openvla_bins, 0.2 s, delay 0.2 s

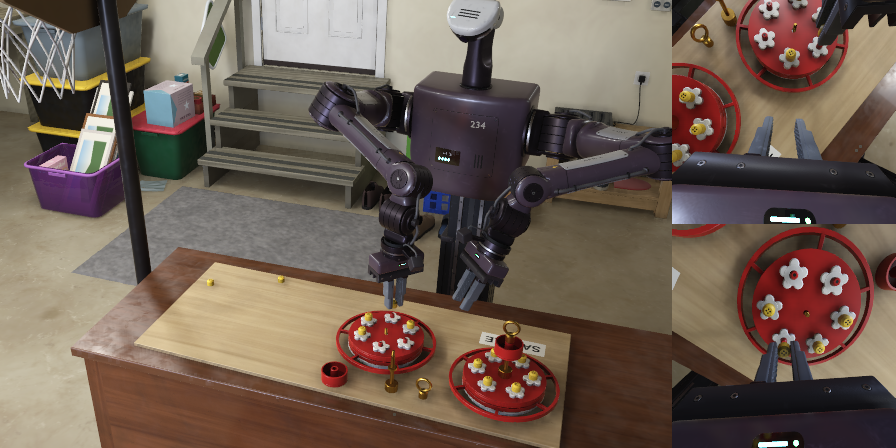R 126 168 1531, -1 88 47, -90 20 -39, 16. L 274 165 1522, -42 85 31, -28 -45 85, 28. Base. Camera 954, 1 -89 -46

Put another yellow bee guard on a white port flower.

128 128 128 128 128 128 0 128 128 128 128 128 128 65 128 128 128
